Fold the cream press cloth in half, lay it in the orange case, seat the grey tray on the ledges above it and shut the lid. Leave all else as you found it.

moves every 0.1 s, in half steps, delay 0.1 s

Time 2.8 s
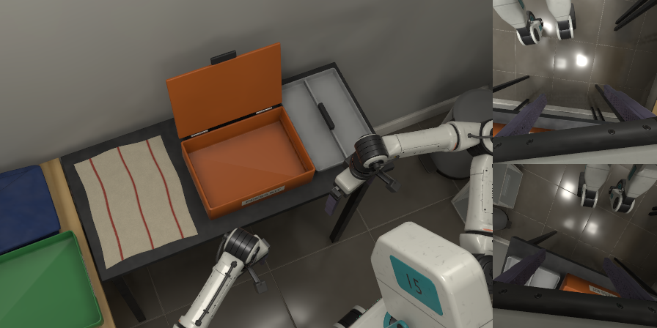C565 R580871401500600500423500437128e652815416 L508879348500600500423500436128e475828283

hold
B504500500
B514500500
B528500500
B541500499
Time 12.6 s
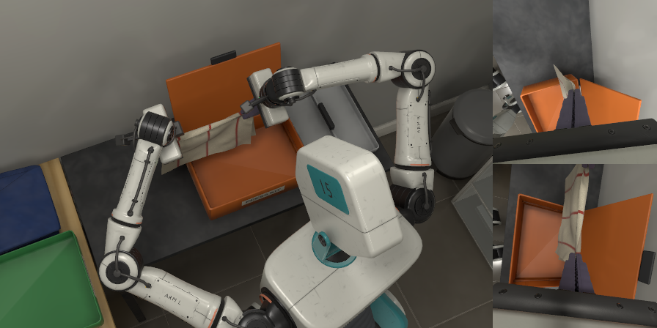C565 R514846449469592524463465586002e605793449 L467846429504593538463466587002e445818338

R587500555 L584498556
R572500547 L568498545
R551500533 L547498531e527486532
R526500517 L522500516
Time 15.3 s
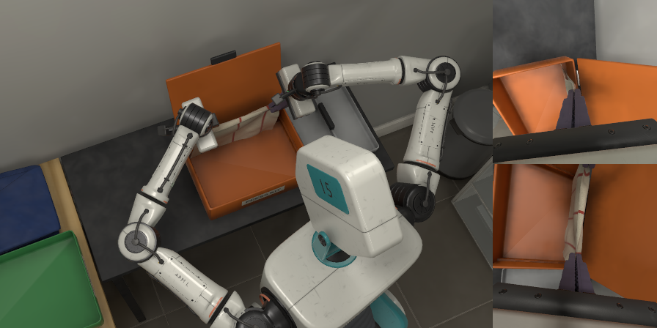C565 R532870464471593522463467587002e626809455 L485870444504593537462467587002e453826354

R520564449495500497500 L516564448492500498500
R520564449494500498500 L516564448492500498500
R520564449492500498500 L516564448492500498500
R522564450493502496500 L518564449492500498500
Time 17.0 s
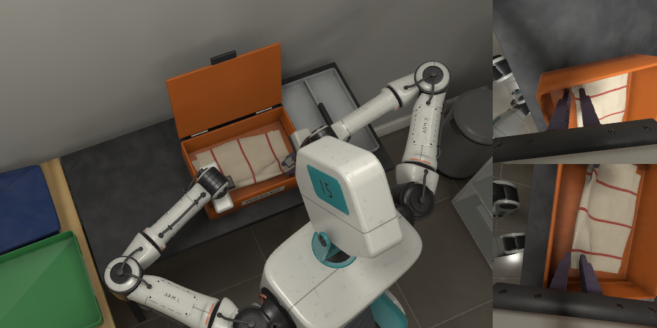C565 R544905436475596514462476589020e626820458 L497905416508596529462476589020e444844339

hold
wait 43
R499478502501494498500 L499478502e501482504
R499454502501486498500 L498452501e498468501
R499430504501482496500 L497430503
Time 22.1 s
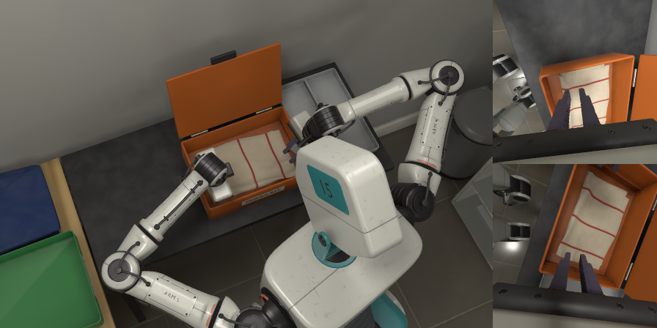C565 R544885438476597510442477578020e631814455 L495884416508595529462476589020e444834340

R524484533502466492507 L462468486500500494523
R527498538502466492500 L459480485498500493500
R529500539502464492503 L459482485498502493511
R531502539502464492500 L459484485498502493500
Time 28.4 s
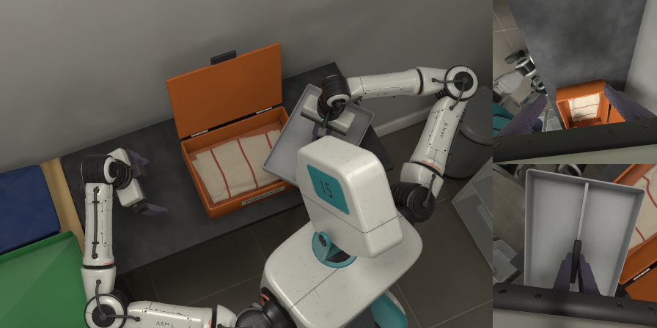C565 R562880445500600501413500549013e639816453 L454862402532592524461490591128e438831317

R426498474499536502500e423462510
R414498473499536502500e411466509
R406498471499536502500
R403498469499536502500
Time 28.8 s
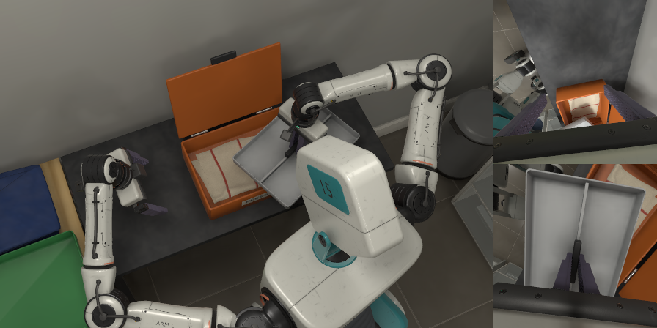C565 R545880439501600500430501571013e621808456 L454862402532592524461490591128e438831317

R402498471499534502500
R401500482501534502500
R405504493502532501500e408488481
R427506509499524502500
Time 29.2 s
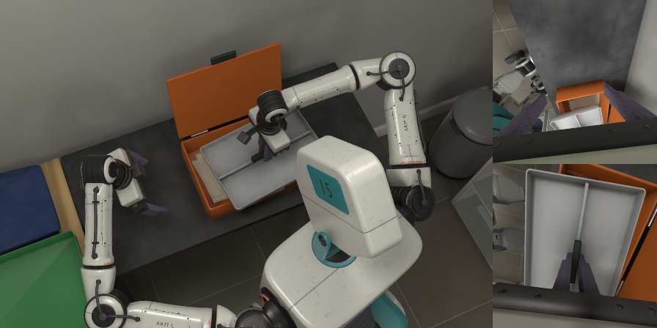C565 R524881434501600500452500588013e598804454 L454862402532592524461490591128e438831317

R454508525499514502500
R480504521501506502500
R494500509
hold
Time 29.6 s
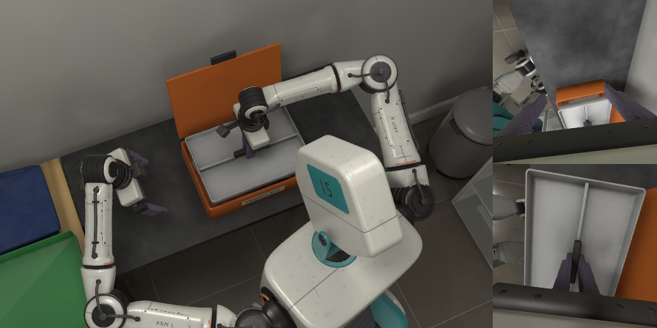C565 R515882437500600500460500592013e588805452 L454862402532592524461490591128e438831317

R502498501500500500500
hold
hold
R498506499
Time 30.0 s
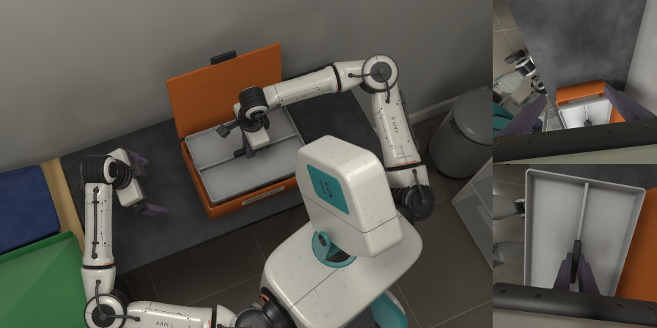C565 R515882438500600500460500592013e588804452 L454862402532592524461490591128e438831317

R498512499
R498518499
R498520499
R500522500
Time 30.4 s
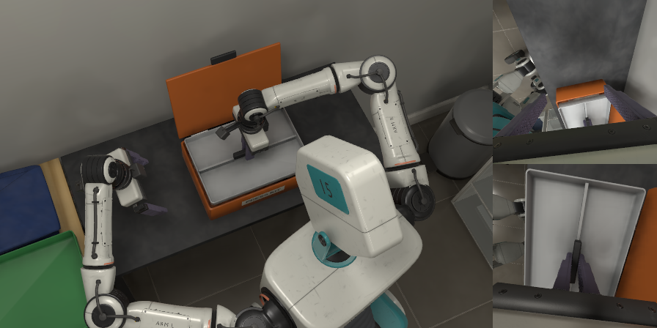C565 R514886437500600500460500592013e587806453 L454862402532592524461490591128e438831317

R502524501
R500528500
R500530500
R500528500
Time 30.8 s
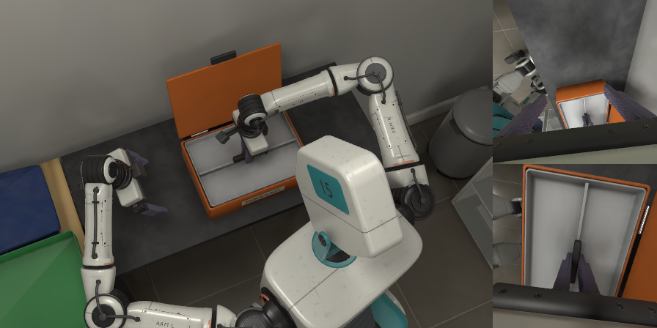C565 R514892437500600500460500592013e586808453 L454862402532592524461490591128e438831317

R500524500
R501514498
R501504498
hold
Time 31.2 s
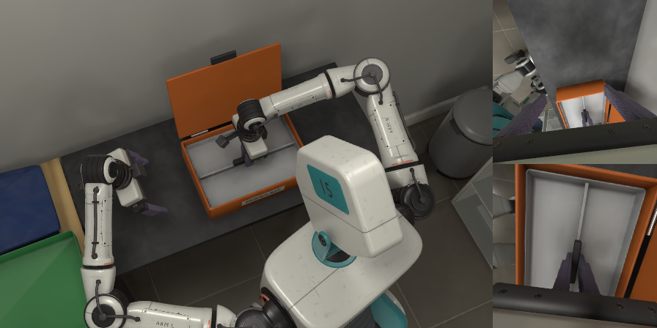C565 R515896437500600500460500592013e585811454 L454862402532592524461490591128e438831317

hold
R500502500500500500526
hold
hold
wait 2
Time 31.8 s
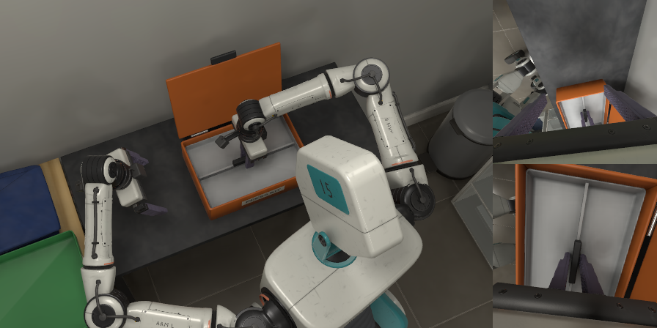C565 R514896437501600500460500592032e585811454 L454862402532592524461490591128e438831317

hold
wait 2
R500478500
R500452500
R498426506501500502500e517464490
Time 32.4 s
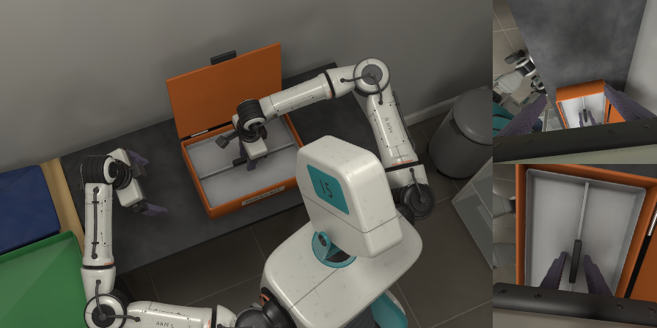C565 R515895437501600500460500592039e586810454 L454862402532592524461490591128e438831317

R497412512503500505500e522458487
R493406525506500510500e526460488
R488406536509498513503
R487408542508498515500
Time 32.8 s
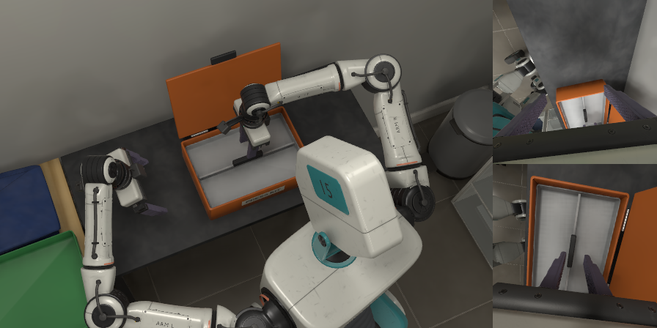C565 R514877440496600503460496592039e590802452 L454862402532592524461490591128e438831317

R484410543510498515504
R484410545512498516500
R484410545512496516500
R486410546510498515500
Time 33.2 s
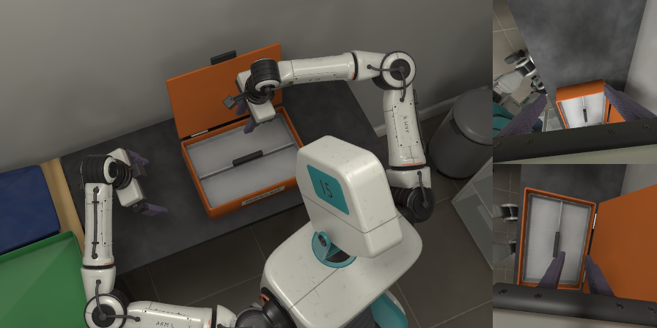C565 R510856450484598510460484590043e596796450 L454862402532592524461490591128e438831317

R484410545510498517500e514474485
R484410545512498518500
R483412547512498516503
R477430560514498518500
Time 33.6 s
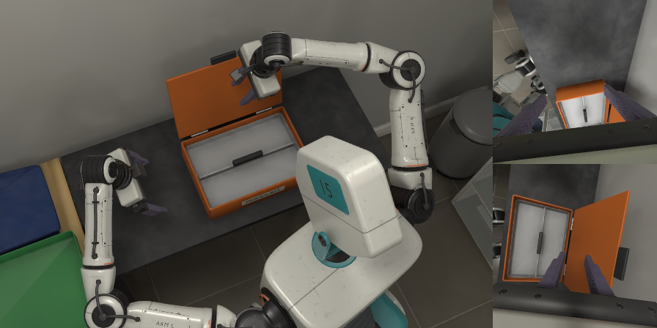C565 R507836460472594517461472588043e599791447 L454862402532592524461490591128e438831317

R470452573515498521500
R473478567512498518500 L502500501
R480496551507498512503
R489502526505498505500
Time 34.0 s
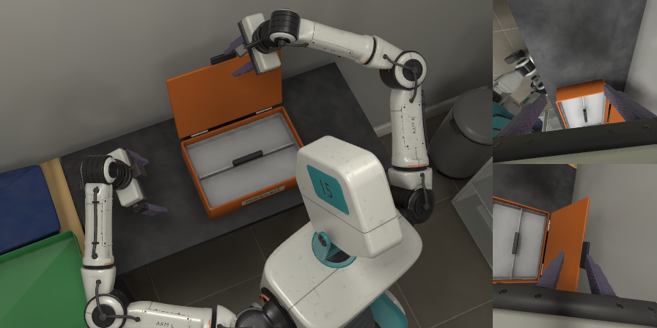C565 R502825474459588525464459584046e599792447 L454862402532592524461490591128e438831317

hold
R498500499502500501500
hold
hold
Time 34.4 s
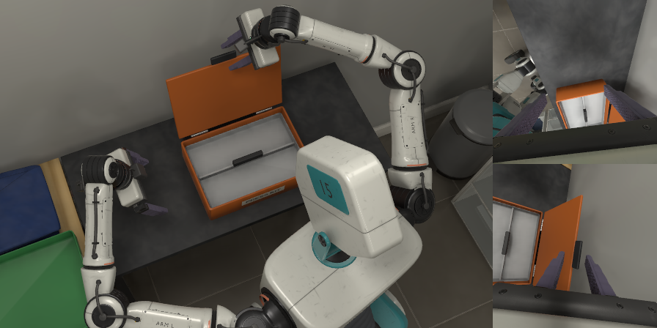C565 R500825477457586527464456583046e599793448 L454862402532592524461490591128e438831317

hold
R491518504
R484536506500500500497
R488536492
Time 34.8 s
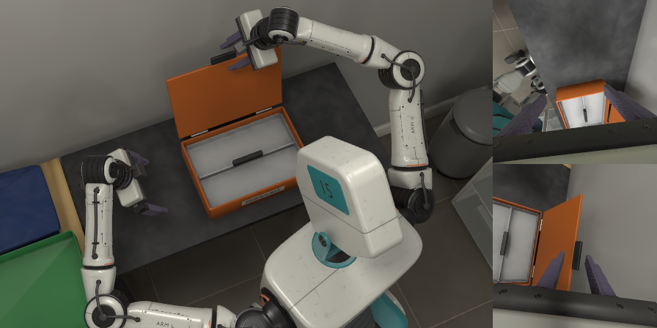C565 R499828477457586527464456583046e599793448 L454862402532592524461490591128e438831317

R499522473501502498500
R516502448501502496500
R528494427502502494492e523474485
R535492418502502494500e526470482
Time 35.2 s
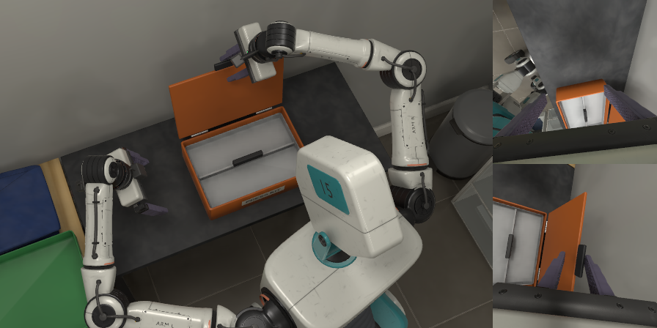C565 R500831470458586528465456583036e600793449 L454862402532592524461490591128e438831317

R537496417502504492505e522472481
R538506413503504490500e513474481
R539518409503504490518e508474479
R536532412503504490500
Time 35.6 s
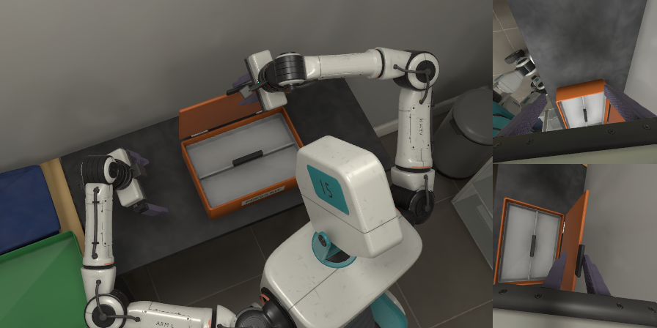C565 R508831451464588532464456582036e604787445 L454862402532592524461490591128e438831317

R537548419503504490518
R533560424500504492500
R531568430500504492504
R528576435502504492500
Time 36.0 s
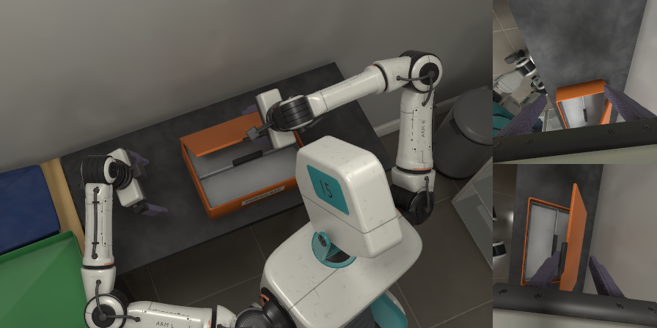C565 R516842433470589535465456583068e605784441 L454862402532592524461490591128e438831317

R526584443502504492500e470490488
R521588452500502492500e462494488
R519588462502502492500
R515586469502504494500
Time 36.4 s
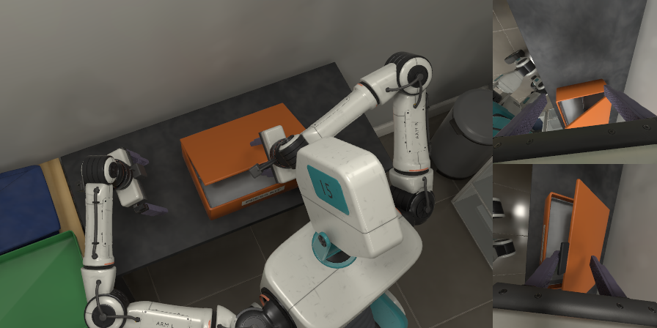C565 R521861421476590537464456583068e598782439 L454862402532592524461490591128e438831317

R511580476502504494500
R507570483
R505560489501500496500
R504550493501502496500
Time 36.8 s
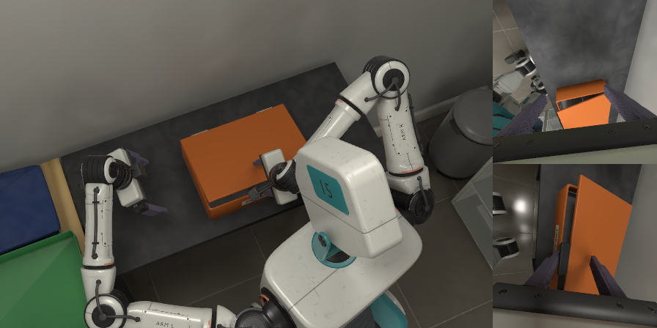C565 R524878416480590539465456583068e586784437 L454862402532592524461490591128e438831317

R503542495501502496500e467508493
R502534494e475506493
R504524493499500498500
R505500489
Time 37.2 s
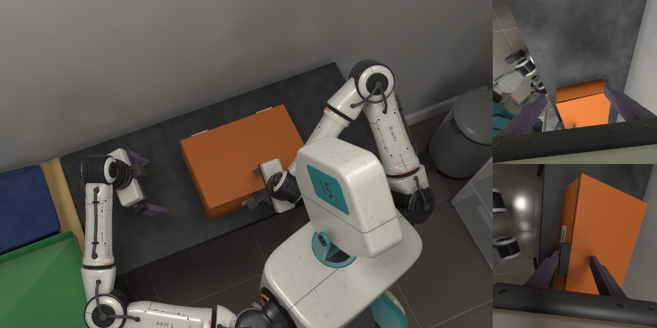C565 R524886415482590540465456583068e579786436 L454862402532592524461490591128e438831317

R508474486
R514452487498500499500
R519440493494500498500
R524430502489500495500
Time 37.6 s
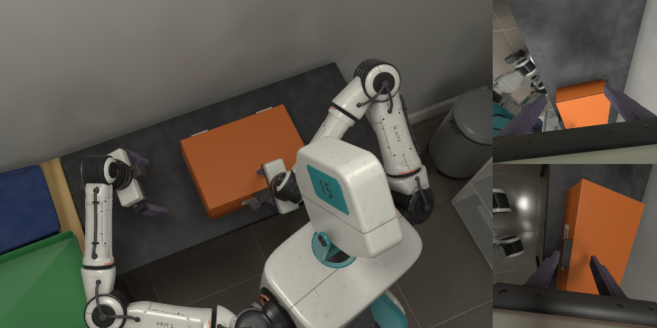C565 R527880412483591539464458583068e581784435 L454862402532592524461490591128e438831317

R528426510488500492500
R526438511489500495500
R516458509491500495500
R507478504
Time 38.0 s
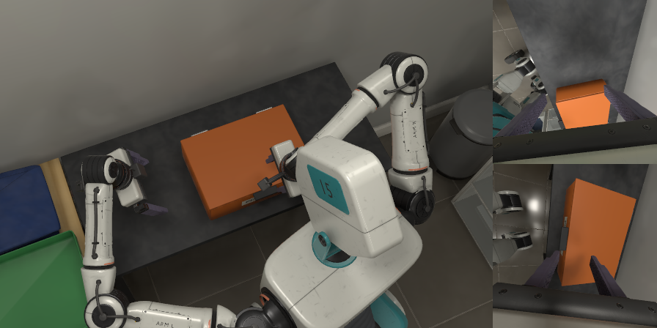C565 R532865414486594531463466586068e596783440 L454862402532592524461490591128e438831317

hold
R500500500
hold
hold
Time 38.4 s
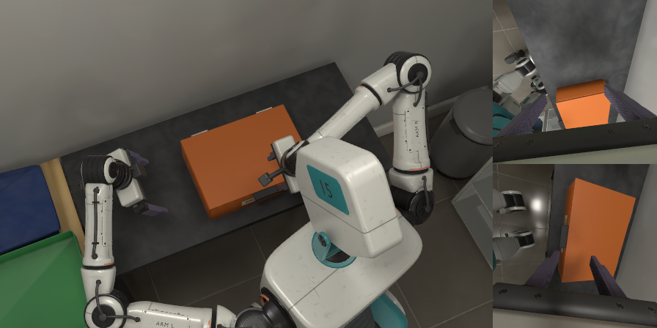C565 R533864414487595530462468587068e598783440 L454862402532592524461490591128e438831317

hold
hold
hold
hold
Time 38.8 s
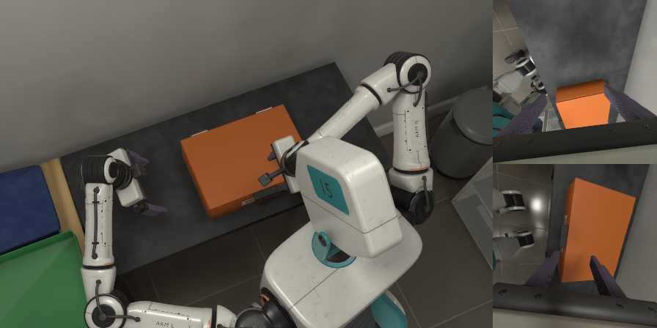C565 R533864415487595530462468587068e598783440 L454862402532592524461490591128e438831317

hold
hold
hold
hold
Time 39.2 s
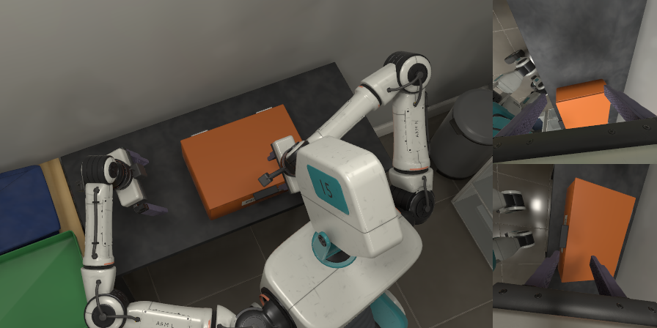C565 R533864415487595530462468587068e598783440 L454862402532592524461490591128e438831317

done
